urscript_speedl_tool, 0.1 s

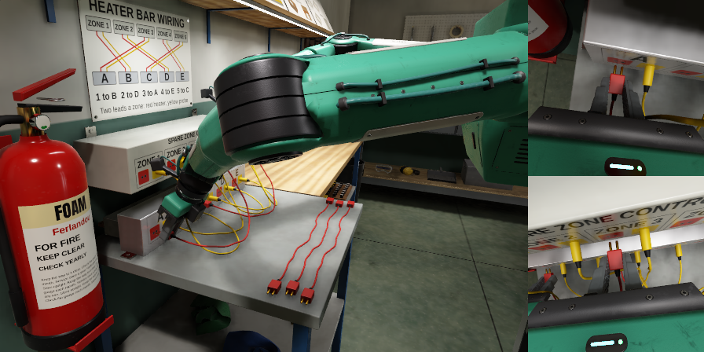R -151 237 922, -46 87 19, 38 0 92, 20. L -212 371 727, -46 87 19, 39 0 92, 20. Base. Camera 424, 1 30 95, 100 -3 0

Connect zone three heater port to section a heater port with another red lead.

speedl(in_tool([0.032, -0.001, 0.017, 0.00, 0.00, 0.00]), a=5) # right
rq_move(255) # right
speedl(in_tool([0.031, 0.000, 0.016, 0.00, 0.00, 0.00]), a=5) # left
rq_move(255) # left
set_base([0.000, 0.000, 0.00])
